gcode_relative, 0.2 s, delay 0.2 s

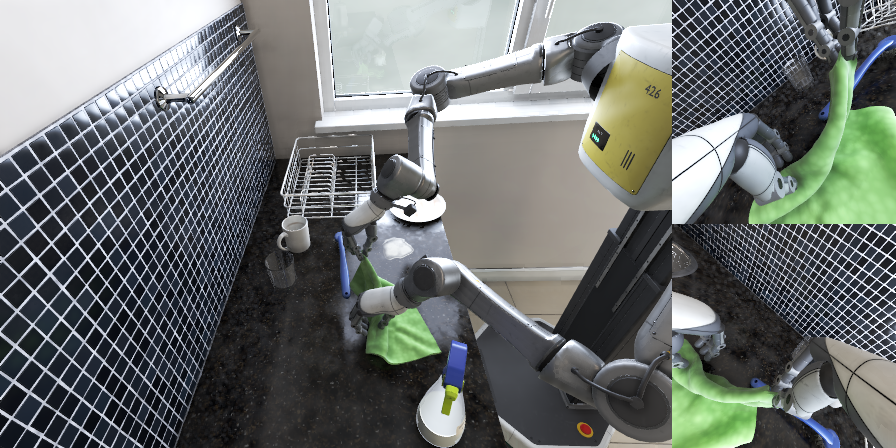R 666 39 982, -1 5 -100, 97 24 0, 0, tips 17 40 135, 26 54 136, 6 54 137, -11 51 132. L 640 198 901, 7 -1 -100, -99 9 -7, 22, tips 15 -32 134, 25 -70 135, 7 -70 135, -11 -69 131. Camera 650 690 1633, 9 -76 -64, -100 -5 -8

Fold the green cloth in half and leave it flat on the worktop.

T1 G91 G1 X0.0 Y0.1 Z0.0
T2 G91 G1 X-0.1 Y-0.2 Z9.9 A0.1 B0.5 C0.5 S27.0
T2 M100 (thumb) -0.1 1.4 0.2
T2 M100 (middle) 0.0 -2.4 0.9
T2 M100 (ring) 0.0 -1.5 0.1
